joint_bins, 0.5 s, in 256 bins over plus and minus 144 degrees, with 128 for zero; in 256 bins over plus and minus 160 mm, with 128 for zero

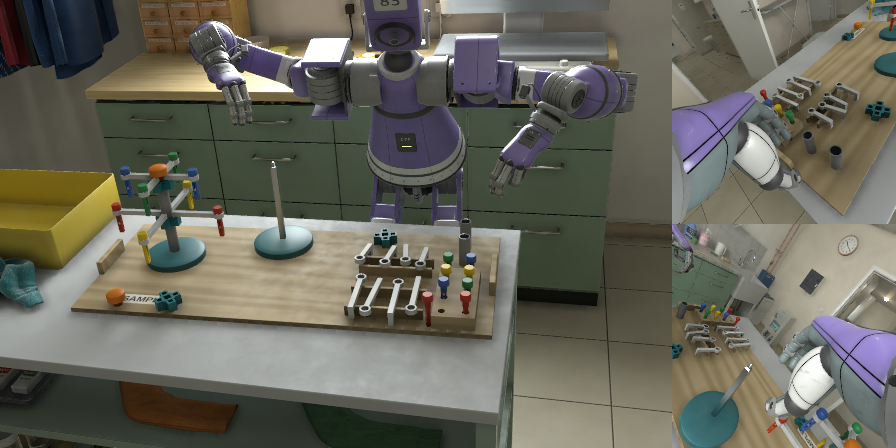R joints 107 117 -49 127 134 -53 -22, 354 -321 304, 31 22 -93, 76 53 37, 50, tips 15 14 124, 21 78 126, 4 79 125, -12 79 122. L joints 64 85 -17 120 107 -69 9, 421 266 183, -14 -24 -96, -87 49 0, 42, tips 15 -18 124, 24 -76 126, 6 -76 125, -10 -40 67. Torso joints 381. Base. Camera 1936 301 934, -85 -23 -48, -22 97 -9

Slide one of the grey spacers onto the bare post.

128 128 128 128 128 128 128 115 128 129 128 128 127 128 128 127 128 128 127 128 129 115 120 126 129 124 119 103 128 127 128 128 130 128 128 129 128 128 127 127 128 128 128 128
